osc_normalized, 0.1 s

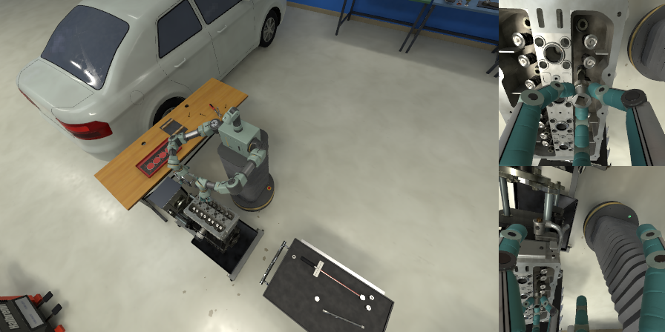R 467 -235 1024, -13 8 -99, -96 24 14, 142, tips 0 -82 146, 71 41 147, -71 41 147. L 529 -5 961, 17 0 -99, -84 -53 -15, 19, tips 0 18 146, 16 -9 146, -15 -8 145. Base. Camera 743 726 2515, -36 -34 -87, -57 82 -9

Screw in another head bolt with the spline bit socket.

[0.000, 0.000, 0.000, 0.000, 0.000, 0.000, -1.00, 0.000, 0.000, 0.000, 0.000, 0.000, 0.000, 0.000, 0.000, 0.000, 0.003, -0.001, 0.001, 0.004, -0.005, -0.021, 0.95, 0.000, 0.000, 0.000, 0.000, 0.000, 0.000, 0.000, 0.000, 0.000, 0.000, 0.000, 0.000]
